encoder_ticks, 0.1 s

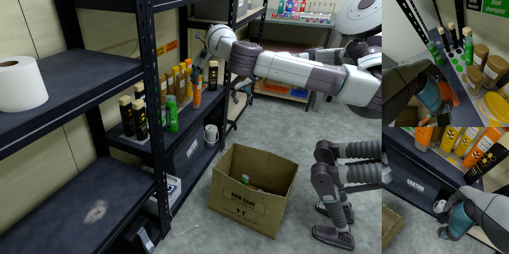R joints 98 58 -69 119 46 -76 61, 716 -224 578, -15 0 -99, 99 -1 -15, 51, tips 21 22 153, 30 93 155, 6 94 155. L joints 141 13 -97 71 78 -106 148, 927 11 791, 17 -18 -97, 0 -98 18, 54, tips 21 -21 153, 30 -97 155, 5 -94 155. Torso joints 165. Base. Camera 350 1212 1339, 38 -74 -55, -89 -46 0
3164,2710,1265,3406,2574,1178,2743,51,21,22,153,30,93,155,6,94,155,3652,2199,942,2858,2933,845,3736,54,21,-21,153,30,-97,155,5,-94,155,165,0,0,2048

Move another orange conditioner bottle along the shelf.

3164,2710,1265,3407,2574,1178,2743,51,21,22,153,30,93,155,6,94,155,3646,2200,943,2858,2932,849,3737,39,23,-47,148,29,-79,152,6,-83,152,165,0,0,2048
